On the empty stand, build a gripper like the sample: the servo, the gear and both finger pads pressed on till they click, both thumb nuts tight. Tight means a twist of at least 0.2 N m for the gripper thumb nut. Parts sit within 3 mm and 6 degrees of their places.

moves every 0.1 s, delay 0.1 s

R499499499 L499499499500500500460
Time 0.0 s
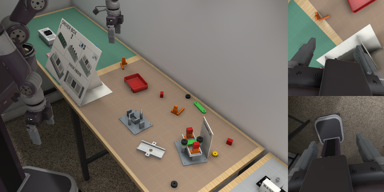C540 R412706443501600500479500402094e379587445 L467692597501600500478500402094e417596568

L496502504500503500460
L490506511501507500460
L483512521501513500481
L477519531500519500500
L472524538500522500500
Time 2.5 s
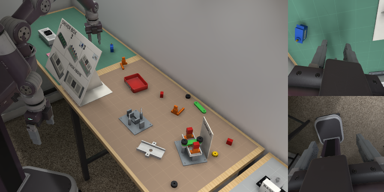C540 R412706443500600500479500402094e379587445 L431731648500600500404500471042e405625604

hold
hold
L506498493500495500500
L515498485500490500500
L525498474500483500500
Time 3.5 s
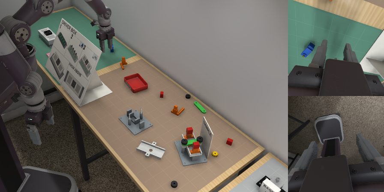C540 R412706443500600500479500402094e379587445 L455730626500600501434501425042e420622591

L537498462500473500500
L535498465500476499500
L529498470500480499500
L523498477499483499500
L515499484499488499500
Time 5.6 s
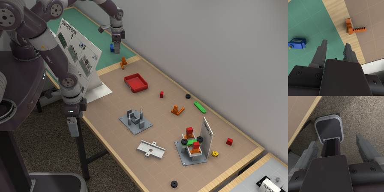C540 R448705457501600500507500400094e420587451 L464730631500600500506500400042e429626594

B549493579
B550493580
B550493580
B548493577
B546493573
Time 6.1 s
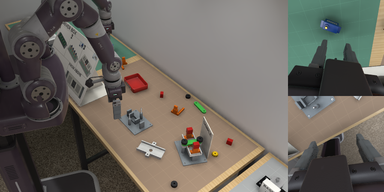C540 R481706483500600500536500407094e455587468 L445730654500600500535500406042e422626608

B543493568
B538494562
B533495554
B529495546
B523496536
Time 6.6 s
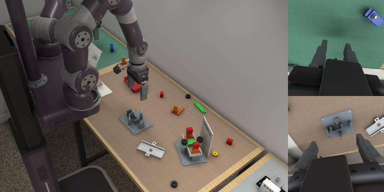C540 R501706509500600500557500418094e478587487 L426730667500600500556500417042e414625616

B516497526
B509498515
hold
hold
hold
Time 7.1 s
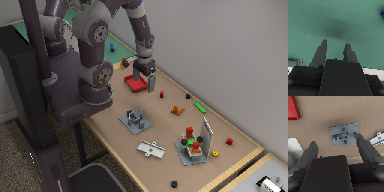C540 R505706517500600500562500422094e482587493 L420730670500600500561500421042e412625618

hold
hold
L511497496500492500500
L522495491500482500500
L536493485500470500500
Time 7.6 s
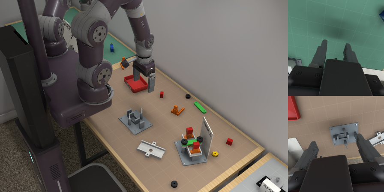C540 R505706517500600500562500421094e482587493 L423729669500600500567500426042e415624617

L547493481500461500500
L553494480501457500500
L552497480501458500500
L544500483500464499500
L534503487500472499500
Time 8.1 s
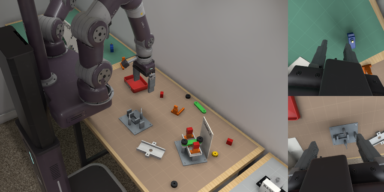C540 R505706517500600500562500421094e482587493 L448727660499600501599501489042e431622612

L521507491500482499500
L510508495500491499500
L504504497
L501500498500499500500
L500499499
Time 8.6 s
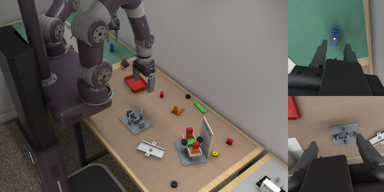C540 R505706517500600500562500421094e482587493 L457730657500600500599500512042e435625611

hold
L499499499
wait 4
L499499499
hold
hold
hold
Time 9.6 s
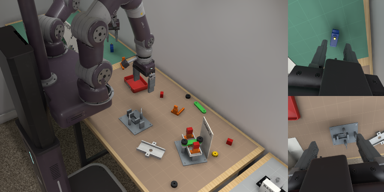C540 R505706517500600500562500421094e482587493 L456730657500600500599500513042e435625611

L497502498500500499490
L496507497
L497514498
L499519498
L500521499
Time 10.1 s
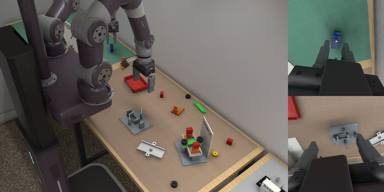C540 R505706517500600500562500421094e482587493 L455736657500600500599500513032e434629612

L500519499
L499514498
L499509499
L500504499
hold
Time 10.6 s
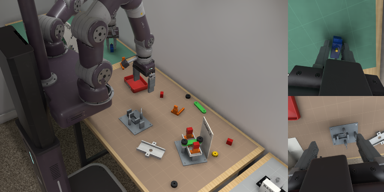C540 R505706517500600500562500421094e482587493 L455744657500600500599500513032e435635614

hold
L500498499501500500468
hold
hold
hold
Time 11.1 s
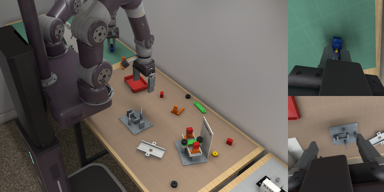C540 R505706517500600500562500421094e482587493 L455744657500600500599500513019e435635614

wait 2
R505503490500503500500 L500487497500501500500
R512507479500507500500 L502474492499505500500
R521512466500512500500 L510466477499517500500
R528515455500516500500 L517465461500530500500
R532517450500517500500 L522472449499538500500
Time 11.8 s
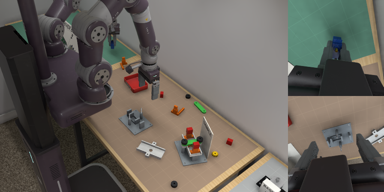C540 R513710504500600500548501412094e490590488 L459732648501600501599499488019e437621607

R532518450500517499500 L524480444499543501500
R531518452499517499500 L525487442499545501500
R529517454499517499500 L525492442498545500500
R525514460499515499500 L525495441498546500500
R520511468498511499500 L525497441499546500500
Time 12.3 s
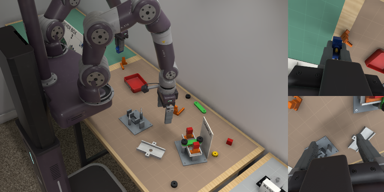C540 R530720480499600501520502402094e506598476 L473725618500600500559500419019e448609591

R513507477498508499500 L525498442499546500500
R508504485499505499500 L525500442499547500500
R504501493 L525502441498547500500
L525503442498546500500
L524504444499545499500
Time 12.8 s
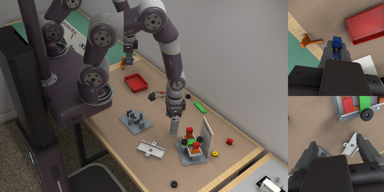C540 R534722473500600500512500401094e509600472 L488726587499600500477500403019e459606572

L523505446499543499500
L520506453499537500500
L516506461499531500500
L511506473499522500500
L506505484499513499500
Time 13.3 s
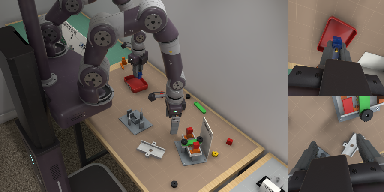C540 R534722473500600500512500401094e509600472 L499729565499600501424500435019e467610557

L502503493499506499500
hold
hold
hold
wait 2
R498498500 L498500501
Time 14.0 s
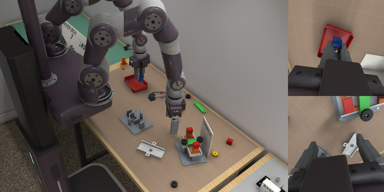C540 R534722473500600500512500401094e509600472 L499730563500600500421500439019e467611556

hold
hold
hold
B497497500
B489489499
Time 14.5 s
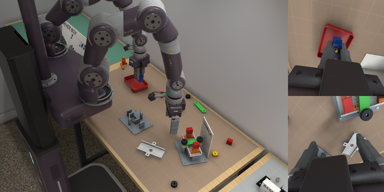C540 R534722473500600500512500401094e509600471 L499730563500600500421500439019e467611556

R498499499 B478478499
B469468498
B463463497
L500498496 B464464497
B469469498
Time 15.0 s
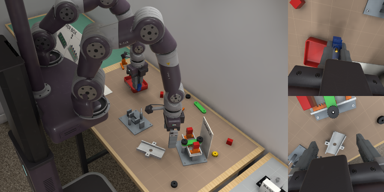C540 R531722448500600501511501401094e506600448 L497730538500600501420500439019e465610533

B479478499
B490490500
hold
hold
hold
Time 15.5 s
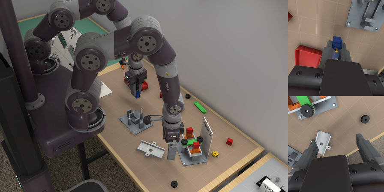C540 R530722442500600500511500401094e504600440 L496730532500600500420500439019e464611526

hold
hold
hold
hold
hold
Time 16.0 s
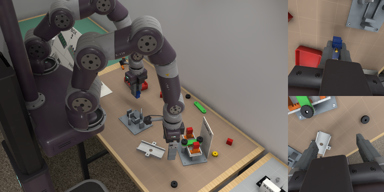C540 R530722441500600500511500401094e505600440 L496730531500600500420500440019e464611525

L498490493
L498480482
L496476463
L495479448
L495491443
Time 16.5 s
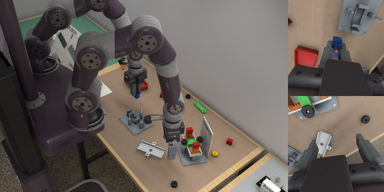C540 R530722441500600500511500401094e505600440 L495721517500600501420501439019e460603515

L495505447499500500500
L497521467
L498532488
L499528499
L499518501
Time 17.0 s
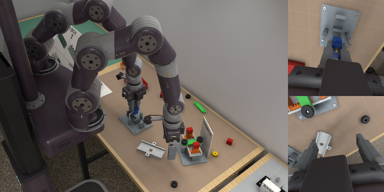C540 R530722441500600500511500401094e505600440 L495732502499600500420500439019e465611505

L498508501
L498502500
hold
hold
hold
L499501500
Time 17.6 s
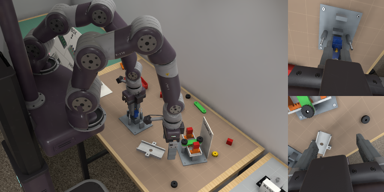C540 R530722441500600500511500401094e505600440 L494734502500600500420500439019e466613505

L499502499500500499500
L499503499
L499503500
L499504500
L498504500
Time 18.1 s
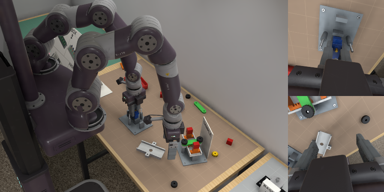C540 R530722441500600500511500401094e505600440 L495736502501600500420501439019e467615505

hold
hold
hold
L499503500499500500500
L499507500
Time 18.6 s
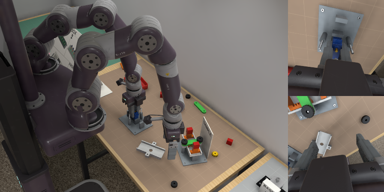C540 R530722441500600500511500401094e505600440 L494738502500600500420500440019e467616505

L499507500
L498505500
L498503500
L498503500
hold
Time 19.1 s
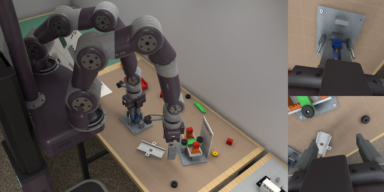C540 R530722441500600500511500401094e505600440 L494741502501600499420500439019e468618505

L499500501
hold
L499499500500499500500
hold
hold
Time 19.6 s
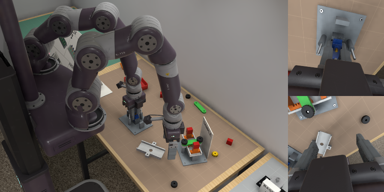C540 R530722441500600500511500401094e505600440 L495741502500600499421500439019e468619505

L498502500
L498505501
L499505501
L499504500
L499504500
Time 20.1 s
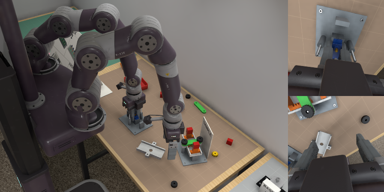C540 R530722441500600500511500401094e505600440 L494743502501600499421500439019e469620505

hold
hold
L499501500
L499499500
L499498500
hold
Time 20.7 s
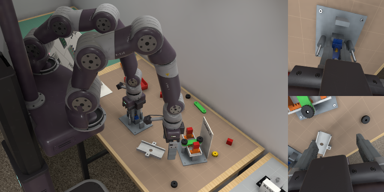C540 R530722441500600500511500401094e505600440 L494743502500600499421500439019e469620505

L499497500
hold
hold
L499498500500500500515
L499498500500500500507
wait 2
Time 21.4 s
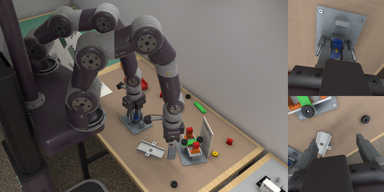C540 R530722441500600500511500401094e505600440 L495742502500600500421500439026e469620505

hold
hold
L498489501
R497500501500501500500 L498479501
R491503507500507500500 L498471500
R483507515500515499500 L498467503
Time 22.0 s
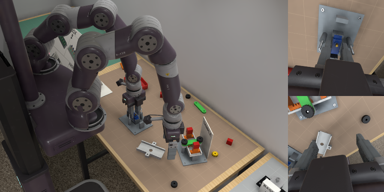C540 R529723442499600500506500400094e505600441 L494735502501600499421500439026e466613505

R474514525500524499500 L496469517
R467521532500530500500 L494474533501499500508
R471523530500527500500e497518526 L492483547501498500500e495490514
R477522522500521500500e494520520 L491491555500496501500e499494517
R486517513500513499500e495517512 L490496558499494501500e495496539
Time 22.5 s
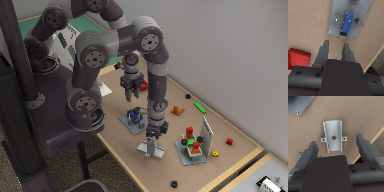C540 R515734456500600500462500408094e504608453 L491723520500600500423500436034e460603517

R493512505500506499500e496512506 L489497559500492500500e493498540
R497505502e495507501 L488498558501490500500e492500538
Re497502500 L488499558501488500500e492504537
R499499500 L489500559501486500500e491505536
L490501560501484500500e490508535
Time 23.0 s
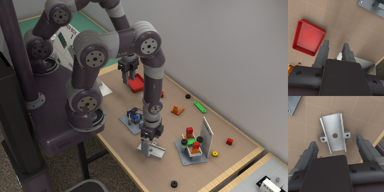C540 R513737458500600500457500410094e503611454 L486722552501600499437500422034e455604538

L490501560501482501500
L489502559501480501500
L489502559501478500500
L489503559502476500500
L489503559502474500500
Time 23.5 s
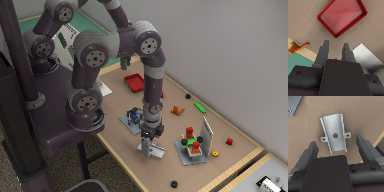C540 R513737458501600500457500410094e503611454 L480724583500600499471499404034e449610556

L490504558501473500500
L490506557501471500500
L490507554501471501500
L492507546502475500500
L493507536502479500500
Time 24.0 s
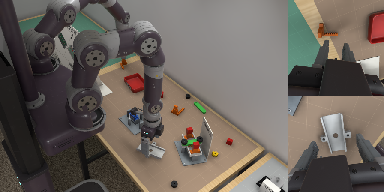C540 R513737458501600500457500410094e503611454 L475727612500600499520499402034e444623571

L495507524501485500500
L497507514501491500500
L498505505501496500500
L499501501
hold
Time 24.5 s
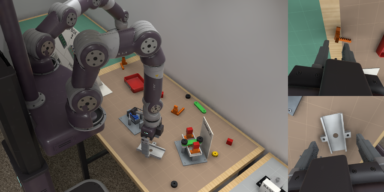C540 R513737458501600500457500410094e503611454 L474730619500600500535500406034e443629575

hold
hold
hold
R500500499 L500499498
R500500498
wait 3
R499507500e512506505 Le500502500
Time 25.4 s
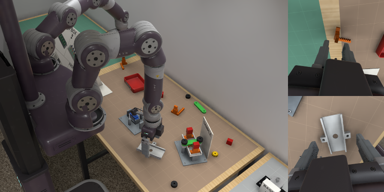C540 R513738457501600500457500410094e504612454 L474730619500600500535500406034e443629574

R499514501e518513506
R500516501e514516505
R500515500e510515503
R499511499501500500500
R499507499
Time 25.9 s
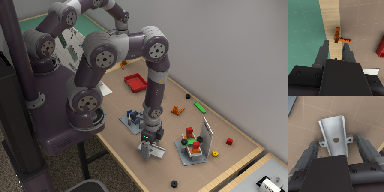C540 R514745458500600500457500410094e511619457 L474730619500600500535500406034e443629574

R499503499
hold
hold
R500499499500500500460
R499500499500500500460
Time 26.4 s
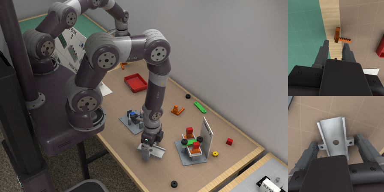C540 R513746458500600501457501410088e511620457 L474730619500600500535500406034e443629574

R499500499500500500460
R499499499500500500490
R500499499500500500490
R500500500500500500490
hold
hold
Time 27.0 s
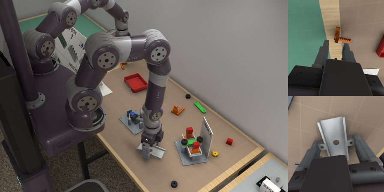C540 R514746458500600501457501410081e511620457 L474730619500600500535500406034e443629574

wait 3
Re494501499 Le500500500
hold
R499494499e490496498 Le500500500
R499485500e480487495 Le501500500
R497472505499502500500e473476497
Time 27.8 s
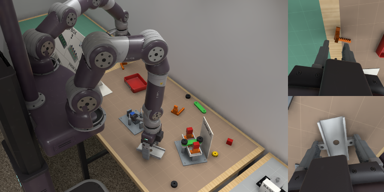C540 R513745458500600500457501410081e505617455 L474730619500600500535500406034e443629574

R493460514499505500500e472466504 Le501502501
R489458525500508500500
R484464536500512500500
R481473545500514501500
R480481550501515501500
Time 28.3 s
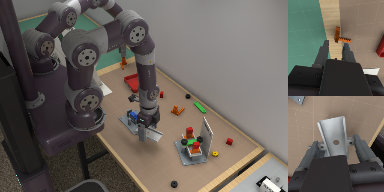C540 R508726471502600499444500417081e488601461 L474730619500600500535500406034e443629575

R479489550501516501500
R479496549501516501500
R481502543501514501500
R485508534502511501500
R490511522502507500500
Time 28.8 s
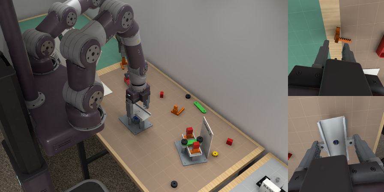C540 R498723496501600498424500436081e481603474 L474730619500600500535500406034e443629574

R495511510501503500500
R498508502
hold
hold
hold
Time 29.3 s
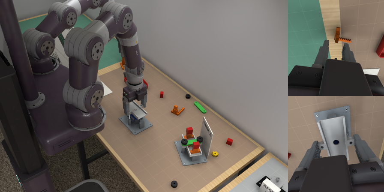C540 R496727500501600499421500439081e481606477 L474730619500600500535500406034e443629574

hold
hold
R500501500501501500500
R501502501
R501503501501500500500
R500503500
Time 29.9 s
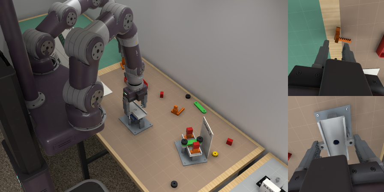C540 R496728501501600500420501439081e481607478 L474730619500600500535500406034e443629575

R499504499
R499504498
hold
R500500499
R500499499
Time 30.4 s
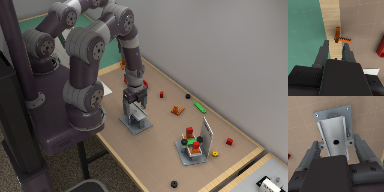C540 R496730501501600501421501439081e482608479 L474730619500600500535500406034e443629575

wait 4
R500499498
hold
hold
hold
R499505499
R499511498
